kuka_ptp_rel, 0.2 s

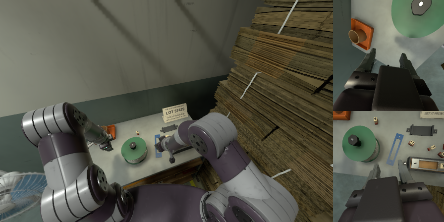R joints -36 -1 54 106 -1 -13 1, 388 47 223, 46 33 -83, 58 -81 0, 52. L joints 30 4 39 111 -2 5 -87, 382 378 228, 30 18 -94, -80 -49 -35, 70. Torso joints 876. Base. Camera 23 3 875, 72 1 -70, 1 -100 0

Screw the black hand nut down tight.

R: PTP_REL {A1 -0.02, A2 -0.01, A3 0.00, A4 0.01, A5 0.06, A6 0.00, A7 -0.05}
L: PTP_REL {A1 1.60, A2 -0.40, A3 0.11, A4 0.66, A5 0.22, A6 -1.80, A7 -0.20}
